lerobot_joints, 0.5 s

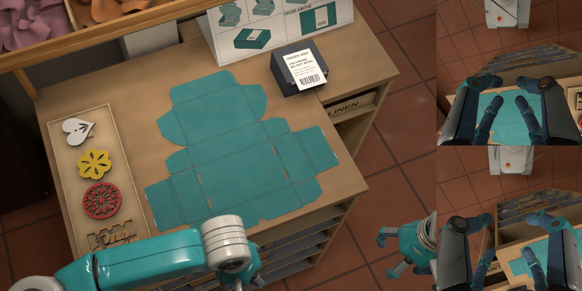R joints 134 56 -126 125 126 -44 20, 354 -153 195, 0 14 -99, 71 70 10, 63, tips 0 -39 123, 39 0 123, 0 38 123, -39 0 123. L joints 84 60 -65 124 -79 85 -142, 358 153 199, 0 -14 -99, -71 70 -10, 29, tips 0 21 123, 21 0 123, 0 -21 123, -21 0 123. Torso joints 466. Base. Camera 143 197 1168, 45 -2 -89, -10 -99 -2
{"right_j1.pos": 133.8, "right_j2.pos": 55.6, "right_j3.pos": -126.1, "right_j4.pos": 124.8, "right_j5.pos": 126.2, "right_j6.pos": -44.4, "right_j7.pos": 19.7, "right_grip.pos": 50, "right_thumb_x.pos": 0.0, "right_thumb_y.pos": -38.6, "right_thumb_z.pos": 122.9, "right_index_x.pos": 38.6, "right_index_y.pos": 0.0, "right_index_z.pos": 123.0, "right_middle_x.pos": 0.0, "right_middle_y.pos": 38.2, "right_middle_z.pos": 123.1, "right_ring_x.pos": -38.6, "right_ring_y.pos": 0.0, "right_ring_z.pos": 123.0, "left_j1.pos": 84.4, "left_j2.pos": 59.9, "left_j3.pos": -64.8, "left_j4.pos": 124.5, "left_j5.pos": -79.0, "left_j6.pos": 84.8, "left_j7.pos": -141.8, "left_grip.pos": 23, "left_thumb_x.pos": 0.0, "left_thumb_y.pos": 21.3, "left_thumb_z.pos": 122.9, "left_index_x.pos": 21.4, "left_index_y.pos": 0.0, "left_index_z.pos": 122.6, "left_middle_x.pos": 0.0, "left_middle_y.pos": -21.3, "left_middle_z.pos": 122.7, "left_ring_x.pos": -21.3, "left_ring_y.pos": 0.0, "left_ring_z.pos": 122.6, "t1.pos": 466.3, "forward.pos": 0.0, "left.pos": 0.0, "turn_left.pos": 0.0}

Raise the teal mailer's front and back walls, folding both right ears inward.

{"right_j1.pos": 133.5, "right_j2.pos": 55.5, "right_j3.pos": -126.1, "right_j4.pos": 124.4, "right_j5.pos": 126.3, "right_j6.pos": -44.5, "right_j7.pos": 19.4, "right_grip.pos": 51, "right_thumb_x.pos": 0.0, "right_thumb_y.pos": -38.0, "right_thumb_z.pos": 122.5, "right_index_x.pos": 39.0, "right_index_y.pos": 0.0, "right_index_z.pos": 123.1, "right_middle_x.pos": 0.0, "right_middle_y.pos": 38.9, "right_middle_z.pos": 123.1, "right_ring_x.pos": -39.0, "right_ring_y.pos": 0.0, "right_ring_z.pos": 123.1, "left_j1.pos": 84.4, "left_j2.pos": 59.7, "left_j3.pos": -64.9, "left_j4.pos": 124.1, "left_j5.pos": -79.0, "left_j6.pos": 84.8, "left_j7.pos": -142.1, "left_grip.pos": 24, "left_thumb_x.pos": 0.0, "left_thumb_y.pos": 20.9, "left_thumb_z.pos": 122.6, "left_index_x.pos": 21.7, "left_index_y.pos": 0.0, "left_index_z.pos": 122.8, "left_middle_x.pos": 0.0, "left_middle_y.pos": -21.7, "left_middle_z.pos": 122.8, "left_ring_x.pos": -21.7, "left_ring_y.pos": 0.0, "left_ring_z.pos": 122.8, "t1.pos": 466.2, "forward.pos": 51.3, "left.pos": -1.0, "turn_left.pos": -1.5}
